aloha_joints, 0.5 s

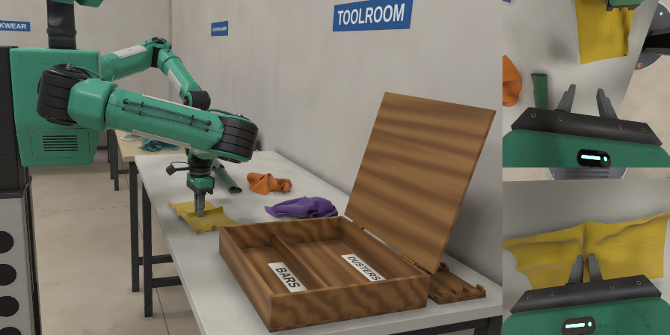R joints 78 19 -106 110 72 -76 84, 435 0 864, 1 0 -100, -20 98 0, 11. L joints 110 45 -124 125 -89 66 -16, 460 195 985, 0 -1 -100, -100 3 0, 42. Torso joints 694. Base. Camera 175 -1433 1378, 28 93 -24, 96 -28 4
[1.921, 0.778, -2.163, 2.179, -1.559, 1.145, -0.274, 0.38, 1.364, 0.324, -1.848, 1.926, 1.250, -1.324, 1.472, 0.10, 0.694, 0.000, 0.000, 0.000]

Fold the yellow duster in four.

[1.922, 0.778, -2.163, 2.180, -1.560, 1.145, -0.273, 0.38, 1.378, 0.329, -1.834, 1.942, 1.266, -1.340, 1.485, 0.07, 0.694, 0.000, 0.000, 0.000]
